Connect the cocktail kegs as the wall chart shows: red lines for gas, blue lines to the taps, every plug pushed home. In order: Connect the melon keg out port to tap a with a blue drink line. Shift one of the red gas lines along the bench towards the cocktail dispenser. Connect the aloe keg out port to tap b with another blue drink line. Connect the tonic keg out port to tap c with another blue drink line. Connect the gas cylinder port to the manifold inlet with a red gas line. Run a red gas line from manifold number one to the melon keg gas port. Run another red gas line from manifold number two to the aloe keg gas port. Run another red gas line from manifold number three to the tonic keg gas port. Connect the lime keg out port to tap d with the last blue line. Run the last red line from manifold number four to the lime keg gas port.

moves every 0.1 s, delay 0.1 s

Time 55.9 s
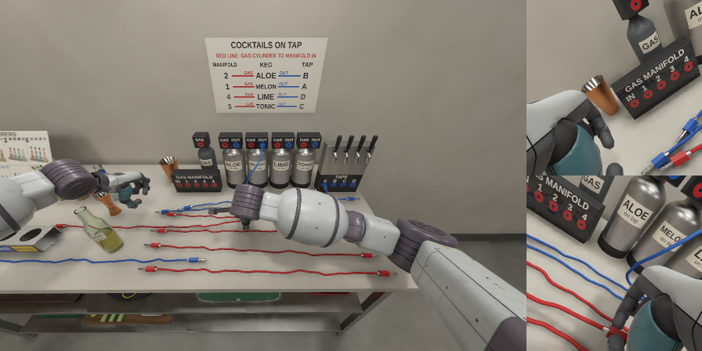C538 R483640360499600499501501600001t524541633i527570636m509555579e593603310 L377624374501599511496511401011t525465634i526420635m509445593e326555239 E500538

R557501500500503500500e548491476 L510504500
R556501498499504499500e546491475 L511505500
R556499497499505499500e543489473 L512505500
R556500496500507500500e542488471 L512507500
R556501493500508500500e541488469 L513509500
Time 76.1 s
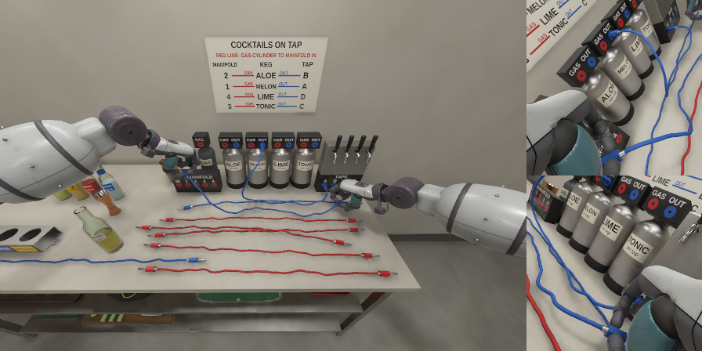C538 R576638383481596521445472579001t525542633i530570636m509555582e659561259 L426599379493600502437497422001t524458633i527429636m509445579e340561273 E500538

R502500505505486503500e496525497 L526490510499515499500
R502500504506484503500t503518491i497485490m500500499 L530490511499516498500
R502500504507483504500 L532490511499517498500
R503499506508480504500 L535489513498519498500e526501533
R504499508509477504500t504519490i504482488m500500499 L542488516498523498500e534500540
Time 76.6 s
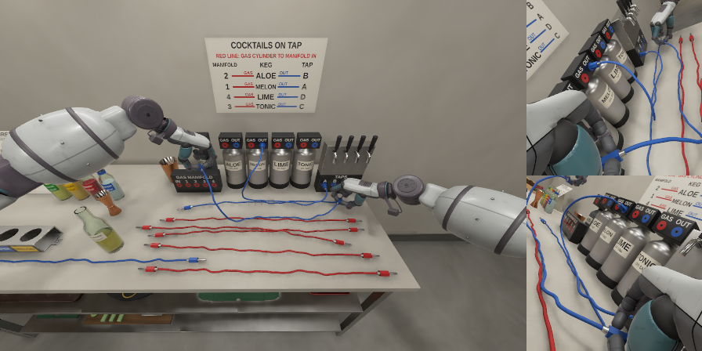C538 R577638385470592525429461558001t524542634i527570636m509555580e657572258 L440593384496600502418498443001t524458633i527429636m509445579e349563286 E500538

R503500509510476505500 L546490518498525498500e540501543
R503501509510476505500 L544493518499524498500
R503502510509478504500 L538495519499521498500
R502502512507480503500 L531497519499519499500
R500505515505484502500 L521501519499516499500
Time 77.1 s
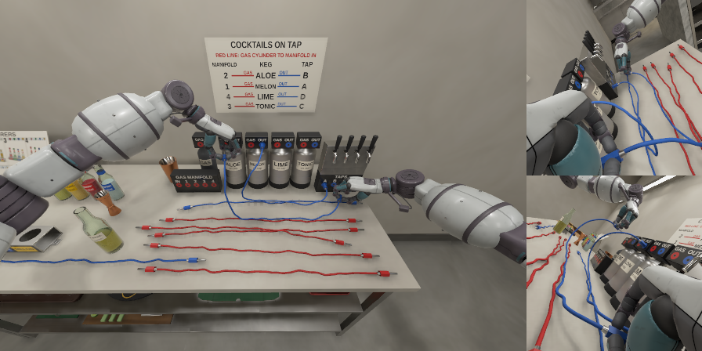C538 R578637389453585525416448518001t524541634i527570636m509555580e648585267 L462589393500600501402500482001t524458633i527429636m509445579e368563306 E500538

R500507519504489501500e475507533 L512505520499511499500
R499508519502494500500 L505507519500506500500
R499505516500497499500 L502506515
R499504509 L500505509
hold
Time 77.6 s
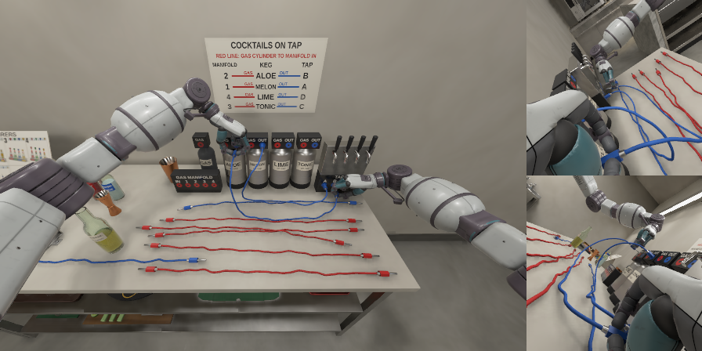C538 R578641398446581521417445499001t524541634i527570636m509555580e636591283 L468591403501600500400501500001t524458633i527429636m509445579e383564317 E500538

R500500500
hold
hold
R498503503501499499500 L499498503500497500500
R497505506502498499500 L498496506500494500500
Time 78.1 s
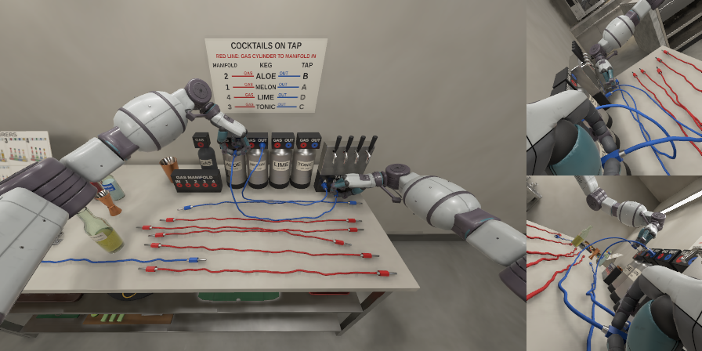C538 R579641399447582521416446500001t524541634i527570636m509555580e636591283 L468591404501600500400501499001t524458633i527429636m509445579e383564317 E500538

R497503506 L498496506500495500500
R500501505 L499499505
R500500505 L501499505
R500500506 L501499506
R501500506 L500499507502500500500
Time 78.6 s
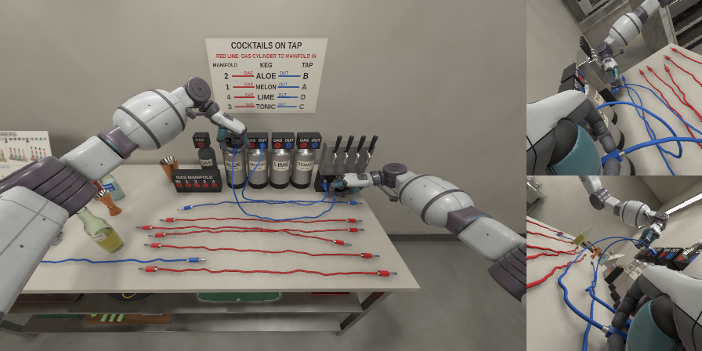C538 R578642402447582522416446497001t524541634i527570636m509555580e632591287 L468590407501600500400501494001t524458633i527429636m509445579e384563318 E500538

R501499505 L500500505503500500500
R503495503 L500499503504500500500
R504492501 L500497502504500500500
R506490501 L500497502505500500500
R506490503 L500497502505500500500e494497497
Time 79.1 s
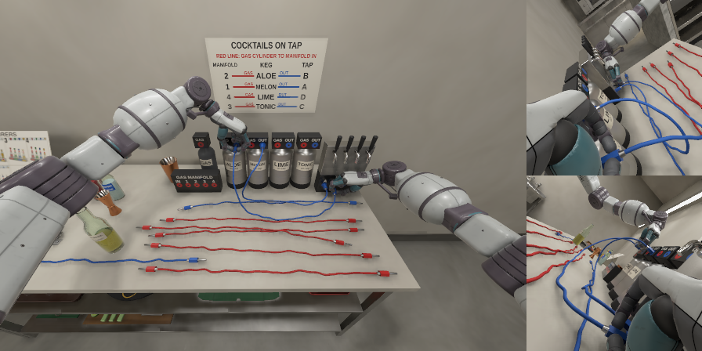C538 R579641403447582522416446497001t525541634i527570636m509555580e632591288 L468590409501600505400501494001t524458633i527429636m509445579e384563317 E500538

R505492505 L500497504505500500500
R502495506 L500497505504500500500
hold
L500499503
hold
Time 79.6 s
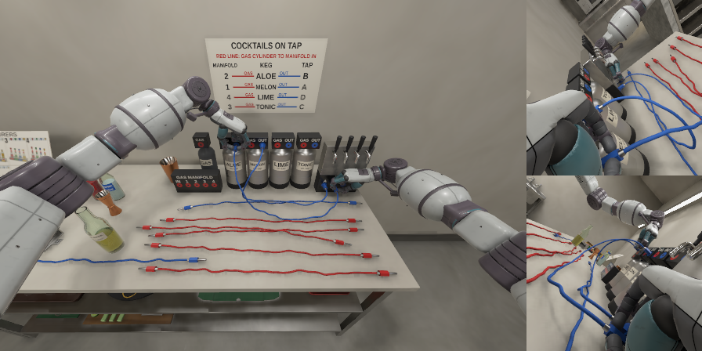C538 R580639405447582521416446497002t526541634i527570636m509555580e631590290 L468589411500599512400501494001t524458633i527429636m509445579e383562317 E500538

L500499501501500500500
hold
R502498502501501500500 L500499501502500500500
R503498503507505500500 L500498502508500500500
R503498504513509501500e519505474 L500498503516501500500
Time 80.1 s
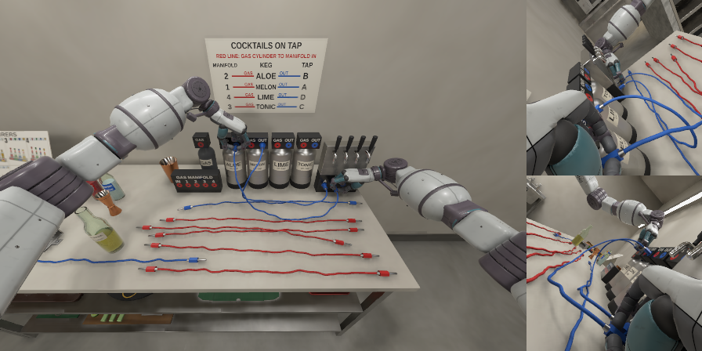C538 R580639405447582521416446497002t526541634i527570636m509555580e631590290 L468589411500599513400501494001t524458634i527429636m509445579e382563316 E500538

R503497503517511501500e523507467 L500498502520501500500
R503497503518512501500t500520489m500501499 L500498503521501500500
R503497505518513501500 L499498505521502500500
R503498506517512501500e506522470 L499498507521502500500e482507484
R503499508513508500500e499520481 L499500508520501500500e484507485
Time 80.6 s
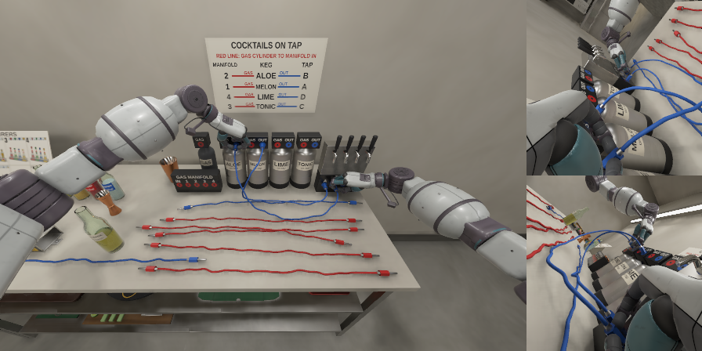C537 R580638407453572550415447498003t527540635i527570636m509556579e640594275 L468588413500590543400502496001t526459634i527429636m509445579e373567310 E500538

R503499510507505500500 L499500510518500500500
R503498513 L499500512512500500500
R502499514 L499500514
R502499514 L499500514
R503499512 L499500512t497479489
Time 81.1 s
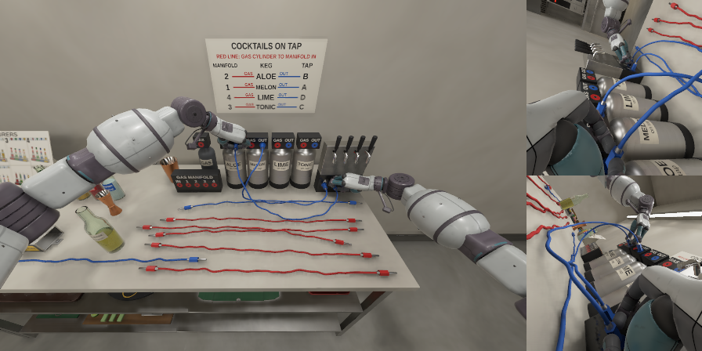C537 R580638410457566561415447498003t529540635i527570636m509556579e639600272 L468588416500578563400502498002t529459634i527429636m509445579e368570305 E500538

R503498510 L499500510
hold
hold
R503499506 L499500506
R503499502501501501500 L499500502
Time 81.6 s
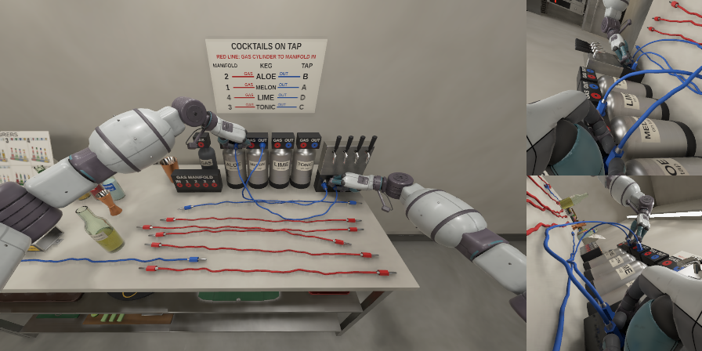C537 R580638411457566561415447498003t529540635i527571635m509556579e638600273 L468588417501578563400502498002t529460634i527429635m509445579e369570306 E500538

R502499499 L499500499
R502499498 L499500498
R502498498 L499500498
hold
hold
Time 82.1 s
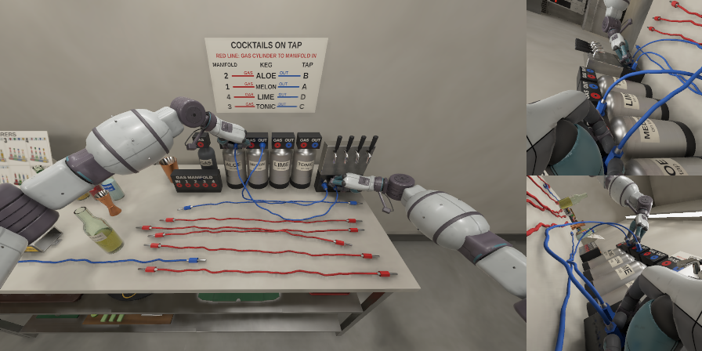C538 R580638410457566562416446498003t528540635i527571636m509556579e639600270 L468588416501578563400502498002t528459635i527428636m509445579e368570304 E500538

R505493494t499517492i503485492 L499493494500499500500t499484492i503514492
R509487489499502499500t500506498i501495498 L499487488500498499500t500494498i501505498
R512481483495504497500t501500500i500500499 L498480481499495498500t501500500i500500499
R513479478491507495500t502497500e528467481 L495478474498491497500t502502500i500500499
R510484478486510493500t500494501i499507501m500499504 L488486473496485495500t500504500i499496500m500500502
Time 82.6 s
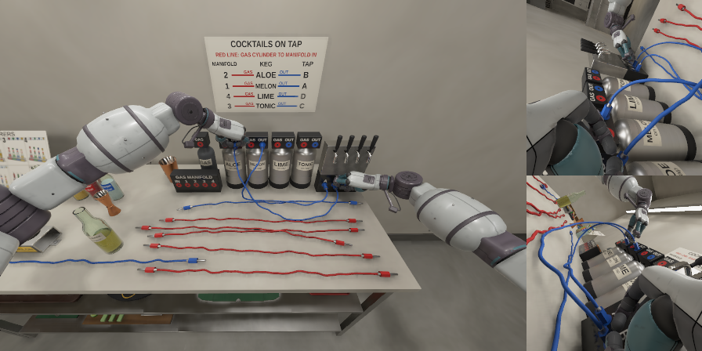C538 R584633404463572559414450507002t528541634i527570635m509556579e646593265 L467582409498579561401505491001t528458634i527429635m509445579e364568301 E500538

R508490482482513492500t498494499i499508500m500498509 L482496475495481494500t498506499i499493500m500501507
R506496485480515491500t497494499i499509500m500498509 L477505476494479493500t498506499i499492500m500502509e477499477
R507497485480517492500t497497499m500499508 L474508475494478492500t497504500m500501509
R508498482480518493500t498500500m500500505 L471510473493476491500t498501500m500500506
R508499479480519493500t499501500m500501504 L469512470493475491500m500499504
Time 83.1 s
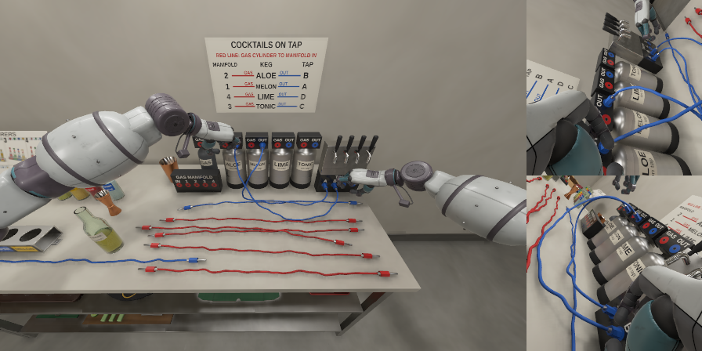C538 R589631395486590540415468541012t525535634i526580636m509554590e656575260 L456584397489585551411514457011t525465634i526420636m509447590e355568291 E500538

R508501479481520494500 L466516469493474492500
R509502479482522495500m500500501 L463521469492473491500
R510503479484523497500 L461525469492472491500
R510503480487524498500 L461528469492472491500
R511503484489525498500 L461529470492472491500e482498467
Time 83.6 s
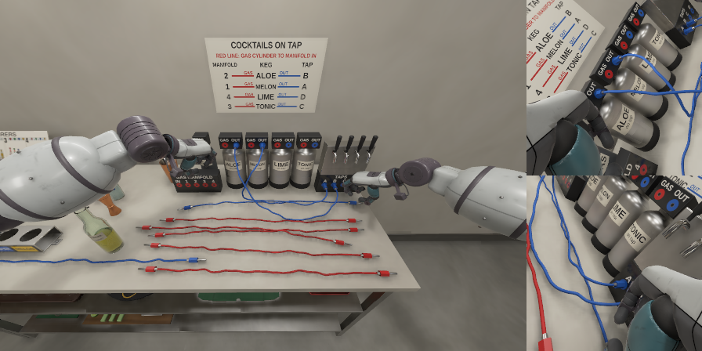C538 R594633383503599512436493576012t524536634i526581636m509554593e659563258 L437595380484593532444518419011t524464633i526420636m509446592e343571275 E500538

R511501490491525499500 L461531472491472491500e483496469
R511499499493525500500e500496502 L461533476491471491500
R510498509495526501500e497499508 L463536480491471491500
R509496519498526502500e495502512 L465536490492473491500
R508497524501524502500 L468538501492474492500
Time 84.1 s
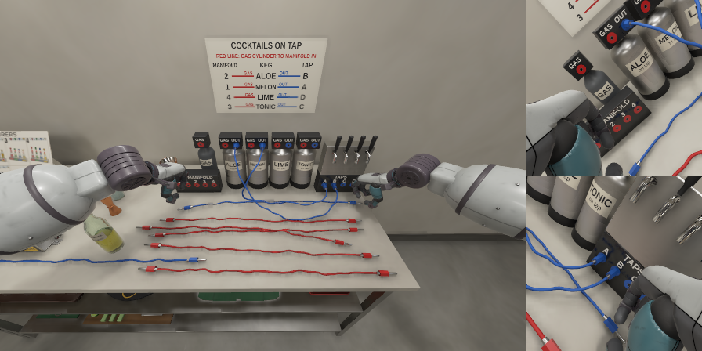C538 R600633381504600496477504597012t524536634i526581636m509554593e660561258 L417612366491599510494510401011t524464633i526420636m509446592e335570259 E500538

R506500522502520501500 L476536514493479493500
R504502517502515501500 L485531526495484495500
R502506510502510500500 L492527530497490497500
R502507505502507500500 L497524529499493499500
R500508502502504500500 L499520523500496500500
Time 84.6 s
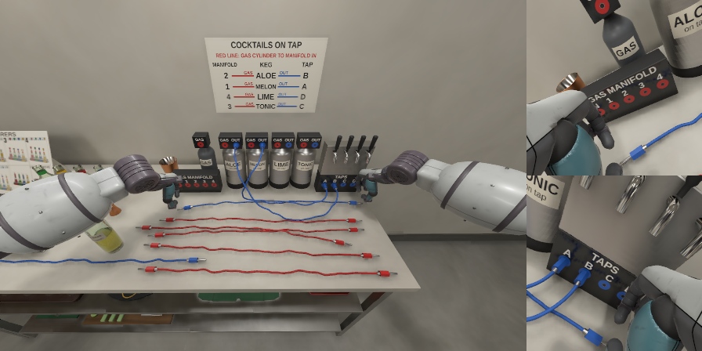C538 R603634389500600498506502600012t524536634i526581636m509554593e657564263 L408629376500600499525499403011t524464633i526420636m509446592e338577261 E500538

R500508500501503500500 L500519517500498500500
R500508500 L500517512
R500507500 L500515507
R500505500 L500509503
hold
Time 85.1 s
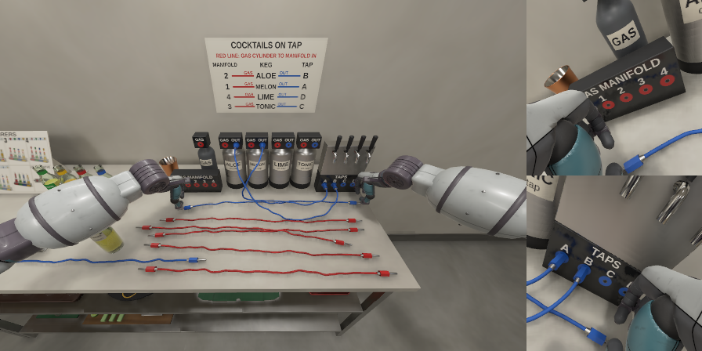C538 R603638390500600499509501600012t524536634i526581636m509554593e656566264 L408638383501600498528498404011t524464633i526420636m509446592e343583266 E500538

L500500500
R500500500
hold
R497504502502500500500t500498500i499502500 L503504501500499500500t500502500i500498500
R493508504504500500500 L507509502e504503505
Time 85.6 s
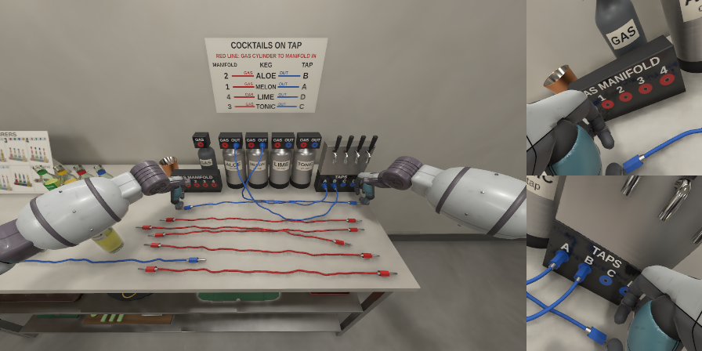C538 R603638390500600500509500600012t524536634i526581636m509554593e656566264 L408638383501600499528499404011t524464633i526420636m509446592e343584266 E500538

R492514504504500500500 L509514502500499499500
R494517504504500500500 L508516503
R496518502 L505518501
R497516501502500500500 L502516500
R499512500 L500512500
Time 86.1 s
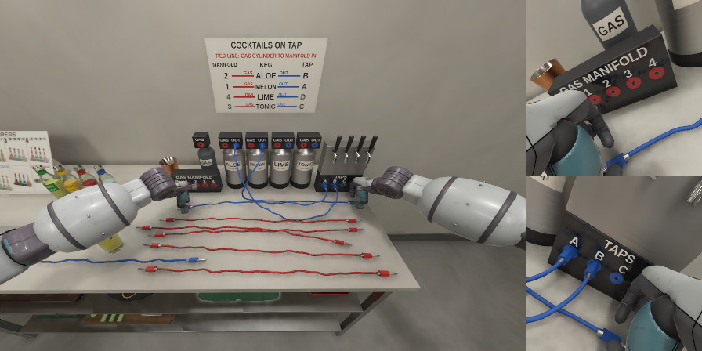C538 R600646392500600505509495599014t524534634i526583636m509554593e655570264 L411646384501600499529498404014t524466633i526418636m509446592e345587268 E500538

R500510500 L500509500
R500506500 L500506500
hold
hold
hold
